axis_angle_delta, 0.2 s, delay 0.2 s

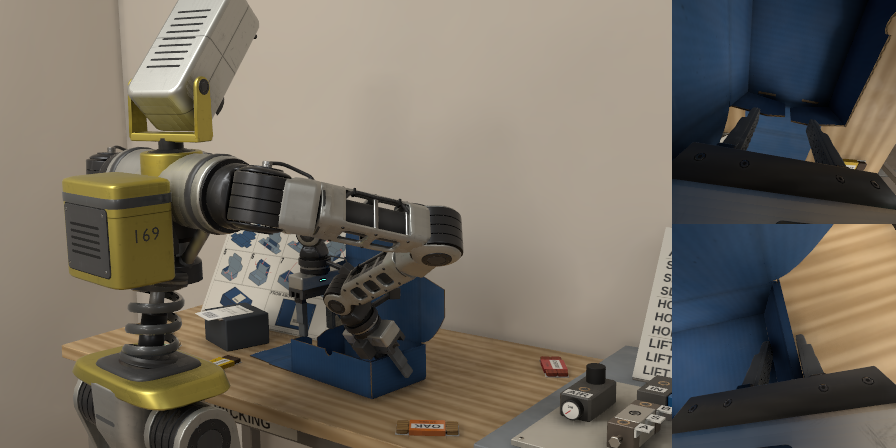R 456 -119 38, 57 -13 -81, -3 -99 13, 34. L 454 113 80, 1 0 -100, -100 4 -1, 66. Base. Camera -778 -1269 617, 67 72 -17, 73 -69 -2

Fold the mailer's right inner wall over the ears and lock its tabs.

right position: 0.1 -0.1 -0.1; rotation: -0.87 0.25 -0.42 0.2; gripper: 0.8
left position: -0.1 0.2 -0.7; rotation: 0.06 1.00 0.02 0.7; gripper: 6.6
base: 0.0 0.0 0.0
